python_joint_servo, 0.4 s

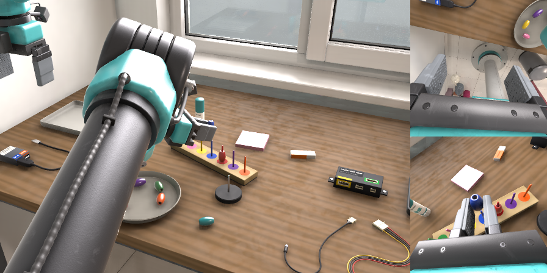R joints -18 78 73 -108 70 -42, 843 -20 93, 67 -62 -40, -68 -73 -1, 17. L joints -6 30 102 -25 53 22, 618 279 277, 0 0 -100, 0 -100 0, 94. Camera 28 -360 584, 80 34 -50, 39 -92 -1
right.servo_j([-0.311, 1.364, 1.278, -1.885, 1.216, -0.732])
right.gripper.move(0.017)
left.servo_j([-0.099, 0.527, 1.774, -0.440, 0.925, 0.381])
left.gripper.move(0.094)

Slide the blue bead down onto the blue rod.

right.servo_j([-0.301, 1.392, 1.265, -1.958, 1.273, -0.693])
right.gripper.move(0.014)
